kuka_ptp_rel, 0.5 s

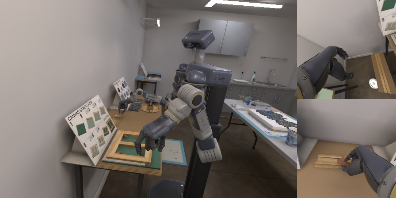R joints 59 28 -59 91 34 -61 28, 559 -235 68, 14 44 -89, 96 -29 1, 5, tips 15 33 124, 15 61 126, 7 45 65, -10 42 58, -21 41 52. L joints 102 55 -32 106 60 -109 -8, 270 553 281, 1 0 -100, -92 -39 -1, 58, tips 15 -10 125, 23 -83 125, 7 -83 125, -10 -40 66, -22 -39 59. Torso joints 649. Base. Camera 274 1039 626, 4 -95 -31, -99 -7 9

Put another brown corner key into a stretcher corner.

R: PTP_REL {A1 -4.19, A2 10.03, A3 -0.49, A4 -11.29, A5 30.43, A6 -8.09, A7 -35.74}
R: GRIP(0.0)
L: PTP_REL {A1 0.06, A2 -0.12, A3 -0.04, A4 0.01, A5 -0.05, A6 0.06, A7 -0.09}
L: GRIP(58.5)
